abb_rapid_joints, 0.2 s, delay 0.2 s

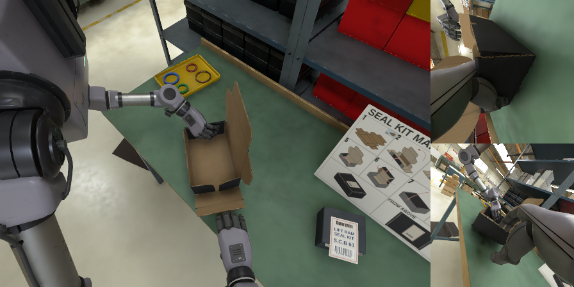R joints -15 41 77 -66 85 65, 296 -304 117, 5 53 -85, 7 84 53, 60, tips 15 10 124, 24 84 125, 5 84 125, -14 84 121, -36 85 110. L joints -24 2 97 -122 44 39, 356 100 30, 72 2 -69, 3 100 6, 4, tips 12 -37 123, 21 -55 124, 5 -56 124, -12 -55 121, -29 -54 109. Torso joints 617. Base. Camera 275 -452 841, 8 52 -85, 96 -26 -6
T_ROB_R: MoveAbsJ [-15.3,41.3,77.1,-66.2,85.1,65.3], vmax, fine, tool0;
T_ROB_R: g_MoveTo 59.6;
T_ROB_R: Set_thumb [15.3,9.5,124.1];
T_ROB_R: Set_index [23.9,84.0,125.3];
T_ROB_R: Set_middle [5.0,84.2,125.5];
T_ROB_R: Set_ring [-14.1,84.0,121.4];
T_ROB_R: Set_little [-36.0,84.8,109.5];
T_ROB_L: MoveAbsJ [-24.2,1.9,96.8,-122.3,44.4,39.2], vmax, fine, tool0;
T_ROB_L: g_MoveTo 3.6;
T_ROB_L: Set_thumb [12.0,-36.8,123.4];
T_ROB_L: Set_index [21.2,-55.1,124.4];
T_ROB_L: Set_middle [5.0,-55.7,124.0];
T_ROB_L: Set_ring [-11.5,-55.4,121.4];
T_ROB_L: Set_little [-29.5,-53.8,108.9];
Set_torso [617.3];
Set_base [0.0,0.0,0.0];

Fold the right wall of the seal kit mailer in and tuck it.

T_ROB_R: MoveAbsJ [-14.3,39.4,74.4,-68.5,85.8,63.6], vmax, fine, tool0;
T_ROB_R: g_MoveTo 60.2;
T_ROB_R: Set_thumb [15.2,9.5,124.1];
T_ROB_R: Set_index [23.4,84.2,125.3];
T_ROB_R: Set_middle [5.0,84.3,125.5];
T_ROB_R: Set_ring [-13.7,84.2,121.4];
T_ROB_R: Set_little [-36.1,84.7,109.5];
T_ROB_L: MoveAbsJ [-24.3,1.7,95.0,-119.9,43.3,35.6], vmax, fine, tool0;
T_ROB_L: g_MoveTo 0.0;
T_ROB_L: Set_thumb [19.2,-68.1,108.4];
T_ROB_L: Set_index [20.2,-40.5,118.1];
T_ROB_L: Set_middle [5.0,-50.0,121.0];
T_ROB_L: Set_ring [-11.5,-50.5,119.8];
T_ROB_L: Set_little [-29.8,-52.2,108.5];
Set_torso [616.5];
Set_base [-0.1,0.0,0.0];
